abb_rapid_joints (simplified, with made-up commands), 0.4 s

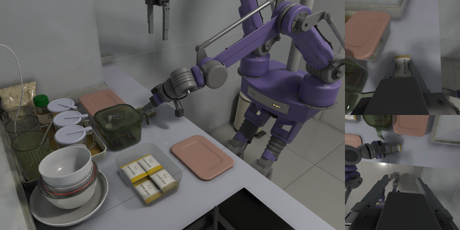R joints 0 27 63 0 82 0, 541 -179 279, 0 0 -100, 0 -100 0, 80. L joints -13 46 110 40 64 -74, 632 -128 17, 20 -67 -72, -96 -28 0, 36. Torso joints 283. Camera 1054 594 546, -50 -66 -55, -81 59 3
T_ROB_R: MoveAbsJ [0.3,26.5,63.2,0.0,82.0,-0.2], v10, fine, tool0;
T_ROB_R: g_MoveTo 80.0;
T_ROB_L: MoveAbsJ [-13.1,45.7,110.0,40.3,64.1,-73.6], v10, fine, tool0;
T_ROB_L: g_MoveTo 36.4;
Set_torso [282.8];

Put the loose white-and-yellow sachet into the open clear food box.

T_ROB_R: MoveAbsJ [0.3,26.6,63.1,0.0,82.0,-0.2], v10, fine, tool0;
T_ROB_L: MoveAbsJ [-14.3,35.3,103.8,35.8,55.3,-61.3], v200, fine, tool0;
T_ROB_L: g_MoveTo 36.0;
